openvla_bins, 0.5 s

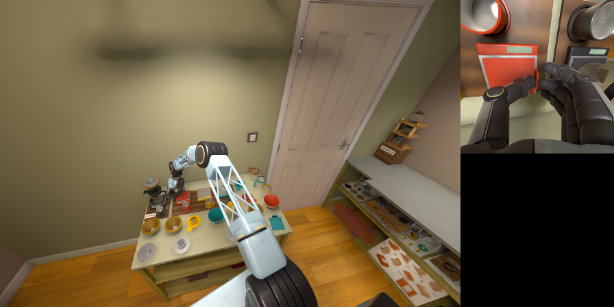R -417 314 1180, -21 83 52, -95 -5 -30, 4, tips 0 -15 174, 30 20 178, 0 12 173, -30 19 178. Base. Camera 1000, 0 -82 -58

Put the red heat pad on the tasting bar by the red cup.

128 128 128 128 128 128 38 128 127 129 128 128 128 128 127 130 128 128 128 128 128 128
